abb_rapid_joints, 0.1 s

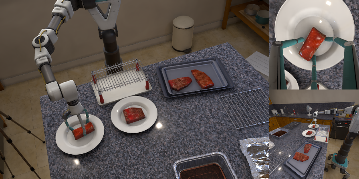R joints 79 30 -84 47 -100 77 -5, 734 -238 26, 12 -1 -99, -92 -38 -11, 82, tips 0 -46 200, 42 24 200, -41 23 200. Torso joints 451. Base. Camera 1656 3 1258, -68 6 -73, 16 98 -7
MoveAbsJ [79.5,29.9,-84.1,46.6,-99.9,77.1,-5.4], vmax, fine, tool0;
g_MoveTo 81.6;
Set_thumb [0.0,-46.1,199.7];
Set_index [41.9,24.2,199.6];
Set_middle [-40.9,23.4,199.7];
Set_torso [450.7];
Set_base [0.0,0.0,0.0];

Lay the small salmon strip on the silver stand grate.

MoveAbsJ [79.5,30.0,-84.1,46.7,-99.9,77.1,-5.3], vmax, fine, tool0;
g_MoveTo 61.4;
Set_thumb [0.0,-34.1,199.7];
Set_index [31.9,18.2,199.6];
Set_middle [-30.9,17.4,199.7];
